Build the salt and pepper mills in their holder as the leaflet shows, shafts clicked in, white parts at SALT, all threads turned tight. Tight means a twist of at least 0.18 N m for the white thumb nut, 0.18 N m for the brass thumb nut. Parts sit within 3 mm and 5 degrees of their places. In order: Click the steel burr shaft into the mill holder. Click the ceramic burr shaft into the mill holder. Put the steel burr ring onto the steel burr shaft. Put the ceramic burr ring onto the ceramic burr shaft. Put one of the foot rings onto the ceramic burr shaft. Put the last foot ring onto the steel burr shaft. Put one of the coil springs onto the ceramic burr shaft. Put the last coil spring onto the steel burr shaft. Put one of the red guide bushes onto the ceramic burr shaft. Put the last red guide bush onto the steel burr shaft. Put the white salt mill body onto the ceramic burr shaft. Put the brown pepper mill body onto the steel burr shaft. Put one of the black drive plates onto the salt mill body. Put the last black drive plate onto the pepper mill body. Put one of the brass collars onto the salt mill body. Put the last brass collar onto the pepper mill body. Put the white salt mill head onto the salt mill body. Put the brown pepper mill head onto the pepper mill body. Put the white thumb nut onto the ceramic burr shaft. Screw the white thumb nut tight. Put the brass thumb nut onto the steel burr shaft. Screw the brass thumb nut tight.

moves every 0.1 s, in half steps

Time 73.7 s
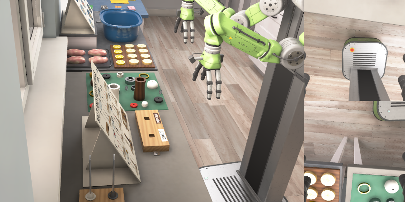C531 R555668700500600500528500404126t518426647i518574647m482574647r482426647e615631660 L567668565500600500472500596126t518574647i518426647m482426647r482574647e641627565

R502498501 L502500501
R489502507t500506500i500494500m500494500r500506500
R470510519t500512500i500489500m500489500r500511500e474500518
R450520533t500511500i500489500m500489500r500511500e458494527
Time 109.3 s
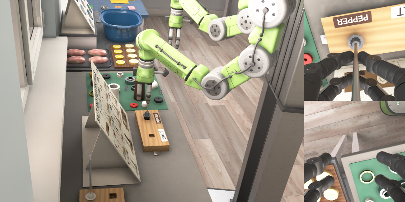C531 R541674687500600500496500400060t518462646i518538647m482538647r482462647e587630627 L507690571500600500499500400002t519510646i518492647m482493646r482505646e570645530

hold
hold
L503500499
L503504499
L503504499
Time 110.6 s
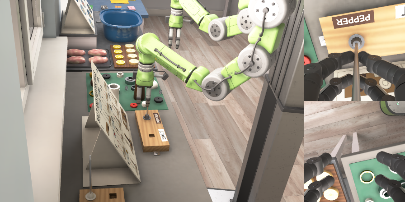C531 R542674687500600500496500400060t518462646i518538647m482538647r482462647e587630627 L507694571500600500499500400002t519511646i518493646m482493646r482505646e571646530

L503518497
L503522497
L504526495
L501500498
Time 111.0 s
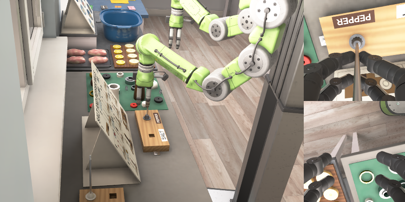C531 R542673686500600500496500400060t518462646i518538647m482538647r482462647e587630628 L507694571500600501499501400002t519512646i518494646m482493646r482505646e570646530

hold
L500502500
hold
hold
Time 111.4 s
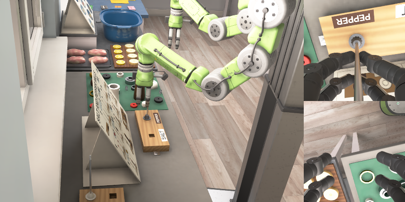C531 R541674687500600500496500400060t518462646i518538647m482538647r482462647e587630628 L507694571500600500499500400001t519512647i518494646m482493646r482505646e571646530

hold
L503494497
L503486497
L503482499
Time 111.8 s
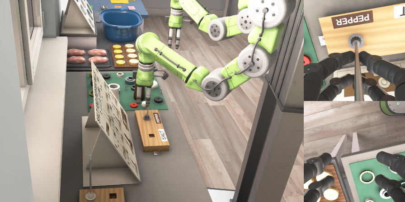C531 R541674687500600500496500400060t518462646i518538647m482538647r482462647e587630628 L507693571500600500499500400002t518512647i518494646m482493646r482505646e571646530

L503480499
L504482499
L504486499
L503490499
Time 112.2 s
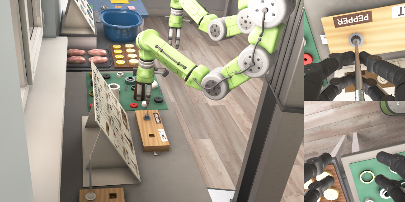C531 R541674687500600500496500400060t518462646i518538647m482538647r482462647e587630627 L507690571500600500499500400002t518512647i518494646m482493646r482505646e571645530

hold
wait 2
Lt500497499i500503499m500503499r500497499
L503498499500498500500t500499500i500500501m500501500r500499500
Lt500501500i500499500m500499500r500501500
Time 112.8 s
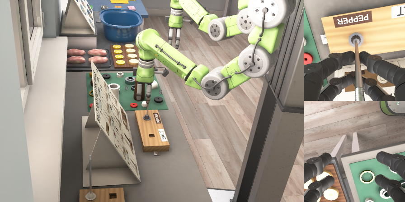C531 R541674687500600500496500400060t518462646i518538647m482538647r482462647e587630627 L507690571500600500499500400002t518512647i518494646m482492646r482505646e570645530

L503494499t500502500i500498500m500498500r500502500
L498474499t500502499i500497499m500497499r500502499
L491456497500502500500t500503500i500497500m500497500r500503500
L481456495t500506500i500490500m500492500r500511500
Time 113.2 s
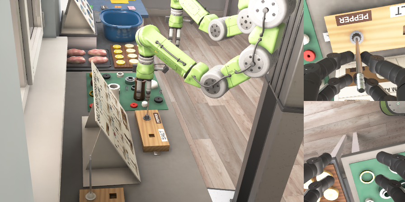C531 R541674687500600500496500400060t518462646i518538647m482538647r482462647e587630628 L506685571500600500499500400008t518515647i518491646m482490646r482508646e569643531

L470464489t500505500
L460458469500498500500t500502499m500494500
L453448442500496500500
L462446418500496500500t500499500
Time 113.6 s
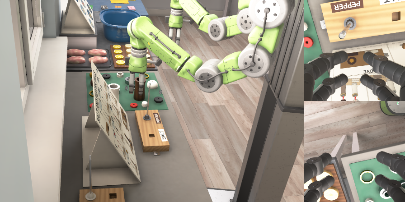C531 R541674687500600500496500400060t518462646i518538647m482538647r482462647e587630628 L498676565500600500500500400020t518519646i518483646m482483646r482517646e563638531

L472446402500494500500
L478448396
L480448397498494499500
L480448397498494499500
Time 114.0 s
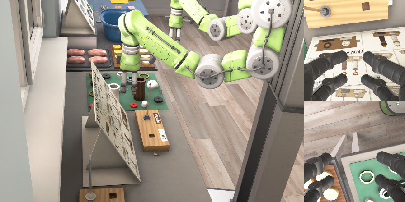C531 R541674687500600500496500400060t518462646i518538647m482538647r482462647e587630627 L493666547500600501503501400020t518518647i518482647m482482646r482518646e561630524

L477448398498494499500
L477450398497496501500
L478450396497494501500
L478450396498494499500
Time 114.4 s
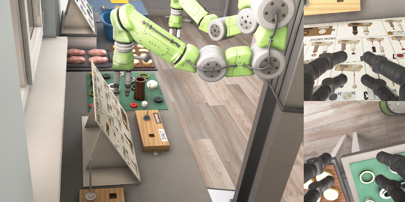C531 R541674687500600500496500400060t518462646i518538647m482538647r482462647e587630628 L487654523500600500508500400020t518518647i518482647m482482646r482518646e558620517

L478448396498494499500
L478452396
L477460394499494502500
L476468391499494502500
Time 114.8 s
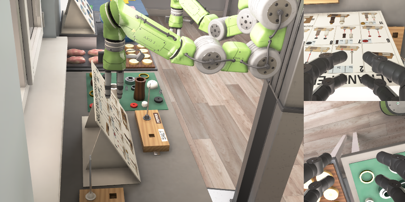C531 R541674687500600500496500400060t518462646i518538647m482538647r482462647e587630628 L482646504500600500511500401020t518518647i518482647m482482646r482518646e553610509

L476478389498494499500
L477488394498494499500
L480498403499494502500
L486504427
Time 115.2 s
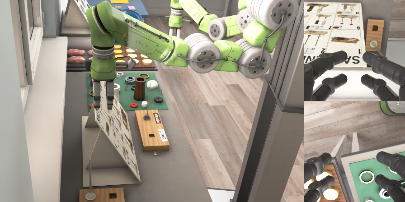C531 R541674686500600500496500400060t518462646i518538647m482538647r482462647e587630627 L476642479501600501516501401020t518518647i518482647m482482646r482518646e545606499

L490508445497498501500
L489522443497496501500
L486540433
L485568435499496502500
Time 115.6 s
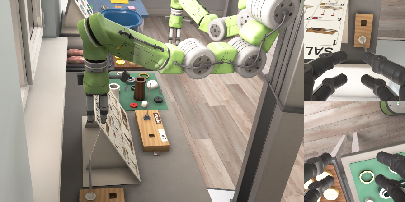C531 R542674687500600500496500400060t518462646i518538647m482538647r482462647e587630627 L473647466501600500518500402020t518518647i518482647m482482646r482518646e540608493

L489588447
L495584468
L500562487
L503534499
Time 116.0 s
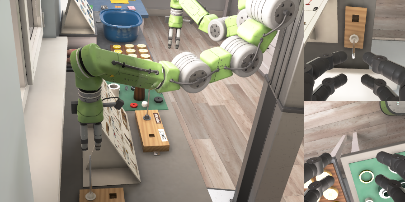C531 R541674686500600500496500400060t518462646i518538647m482538647r482462647e587630627 L470663458501600501519500402020t518518647i518482647m482482646r482518646e539617489

hold
hold
hold
L502500501
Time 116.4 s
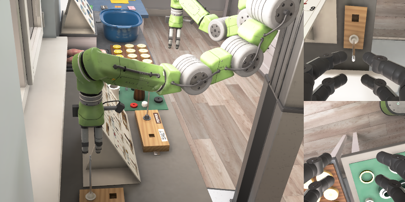C531 R542674686500600500496500400060t518462646i518538647m482538647r482462647e587630627 L471665459500600500519500402020t518518647i518482647m482482646r482518646e539618489

hold
L502500501
hold
hold
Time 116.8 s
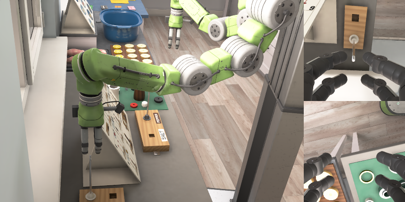C531 R541674686500600500496500400060t518462646i518538647m482538647r482462647e587630627 L471665459500600500519500402020t518518647i518482647m482482646r482518646e539618489

L497520503
L490546503
L487568500
L486580497
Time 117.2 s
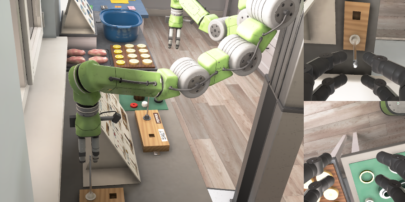C531 R541674686500600500496500400060t518462646i518538647m482538647r482462647e587630627 L469673459501600500519500402020t518518647i518482647m482482646r482518646e538621489

L486588497
L488586498
L494574500
L498560499
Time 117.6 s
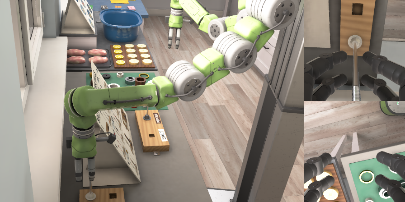C531 R541674686500600500496500400060t518462646i518538647m482538647r482462647e587630627 L466693458501600500519500402020t518518647i518482647m482482646r482518646e536623489

L500540500
L502522501
L502510501
hold
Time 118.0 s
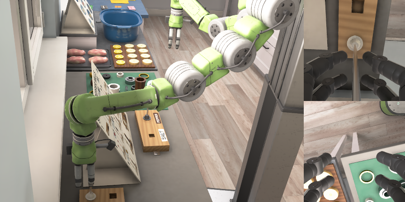C531 R542674686500600500496500400060t518462646i518538647m482538647r482462647e587630627 L465697458500600500519500402020t518518647i518482647m482482646r482518646e536623488

hold
hold
Lt500495500i500505500m500504500r500495500
hold
Lt500495500i500505500m500504500
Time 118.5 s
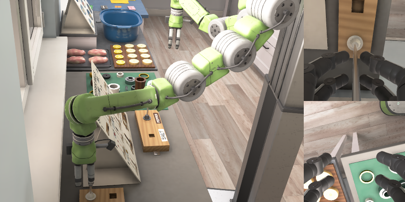C531 R541674686500600500496500400060t518462646i518538647m482538647r482462647e587630627 L465697458500600500519500402012t518514647i518486647m482485646r482514647e536623488

Lt500495500i500505500m500504500r500495500
Lt500495500i500505500m500504500r500495500
Lt500495500i500505500m500504500r500495500
Lt500500499i500505500m500504500r500495500
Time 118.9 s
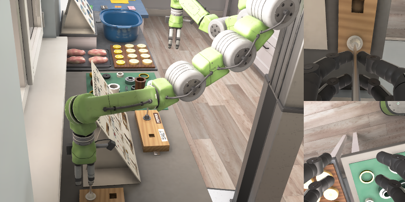C531 R541674686500600500496500400060t518462646i518538647m482538647r482462647e587630627 L465697458500600500519500402004t518510647i518490647m482489646r482509647e536623488

Lt500501500i500501500m500504500r500495500
Lm500504500r500496500
Lm500505500r500497500
Lt500497499i500505498m500503499r500497498
Lt500494498i500509497m500506497r500493497
hold
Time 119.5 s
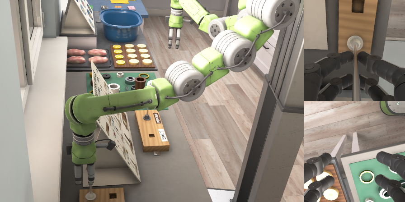C531 R541674686500600500496500400060t518462646i518538647m482538647r482462647e587630627 L465697458500600500519500402002t518510647i518492647m482493646r482505647e536623489

Li500509497m500506497r500493497
Lt500495498
L504502501
L504494499
L504484499
L502470501
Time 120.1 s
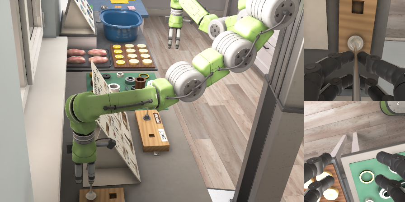C531 R541674686500600500496500400060t518462646i518538647m482538647r482462647e587630627 L466696458500600500519500402002t518510647i518492647m482493646r482505646e536624489

L502460501
L506456500
L514456497500502500500
L524464494500506500500
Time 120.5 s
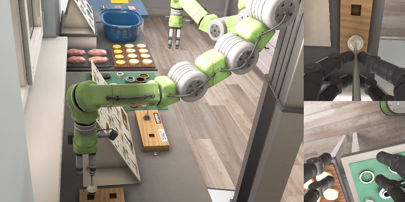C531 R541674686500600500496500400060t518462646i518538647m482538647r482462647e587630627 L467687458499600500518500402002t518510647i518492647m482493646r482505646e538624489

L532478488501510498500
L547484487501516498500
L566480488500520500500
L585478499500524500500
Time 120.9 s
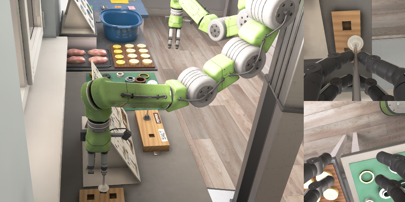C531 R541674686500600500496500400060t518462646i518538647m482538647r482462647e587630627 L478683455499600500506500400002t518510647i518493647m482493646r482505646e545628490

L598480518501528498500
L599484544501528498500
L591490567501524498500
L577496586499518496500
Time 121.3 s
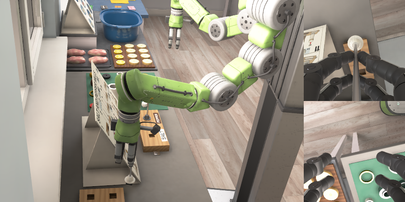C531 R542674686500600500496500400060t518462646i518538647m482538647r482462647e587630627 L498680465498600499487499401002t518510647i518493647m482493646r482505646e563635498

L566502594499514496500
L557506601501510498500
L551508606
L542508607503500497500
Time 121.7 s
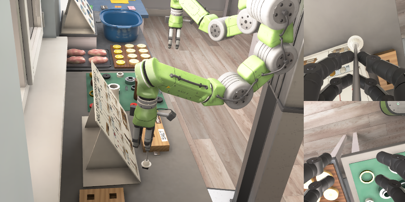C531 R541674687500600500496500400060t518462646i518538647m482538647r482462647e587630628 L509680486499600499482499402002t518510647i518493647m482493646r482505646e579639509

L536508611503494497500
L527510612503488499500
L520512614503484499500
L512510615503478499500
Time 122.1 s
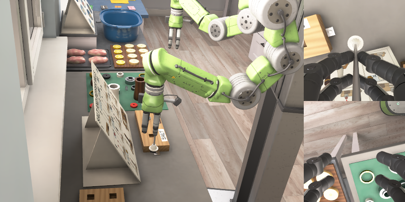C531 R541674687500600500496500400060t518462646i518538647m482538647r482462647e587630628 L514682510500600499491499400002t518510647i518493647m482493646r482505646e587642514

L505510617503472499500
L498512612502468501500
L495514609502466501500
L494518592503470499500
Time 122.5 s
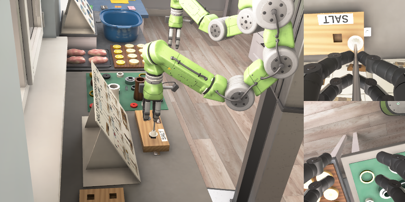C531 R541674687500600500496500400060t518462646i518538647m482538647r482462647e587630628 L514685533500600499514499401002t518510647i518493647m482493646r482505646e586645516

L497526567503478499500
L498524542502486501500
hold
hold
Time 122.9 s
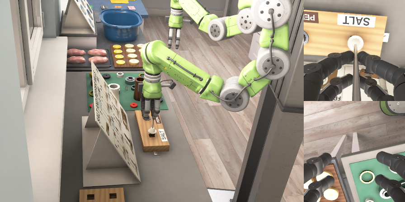C531 R541674687500600500496500400060t518462646i518538647m482538647r482462647e587630628 L513689540500600499522499402002t518510647i518493647m482493646r482505646e584648518

L503498499
L503498499502500501500
hold
hold
hold
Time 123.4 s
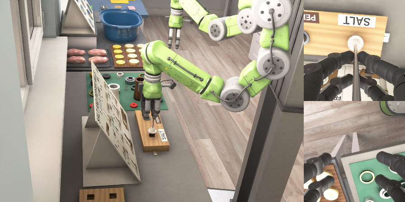C531 R541674687500600500496500400060t518462646i518538647m482538647r482462647e587630628 L513689540500600500522500402002t518510647i518493647m482493646r482505646e584648518

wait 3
L501502498500498500500
L500506500500496500500
L500508500500496500500
L503508499
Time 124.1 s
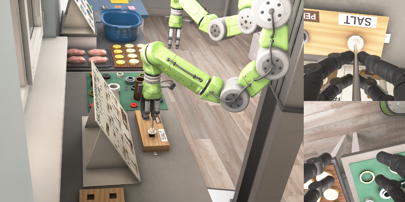C531 R541674687500600500496500400060t518462646i518538647m482538647r482462647e587630628 L513690540500600500524500403002t518510647i518493647m482493646r482505646e584648518

L503508499
L503510499
L503512499
L501510498
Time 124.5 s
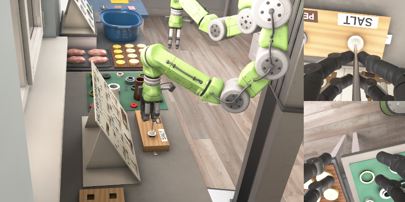C531 R541674687500600500496500400060t518462646i518538647m482538647r482462647e587630628 L513692540500600500524500403002t518510647i518493647m482493646r482505646e584649518

L501510498
L501510498
L503510499
L503514499
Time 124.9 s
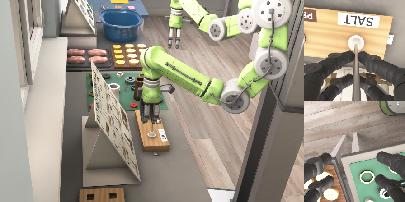C531 R542674687500600500496500400060t518462646i518538647m482538647r482462647e587630628 L513694541500600500524500403002t518511647i518493647m482493646r482505646e584650518

L503518497
L503522497
L503524497
L499500497500500500500
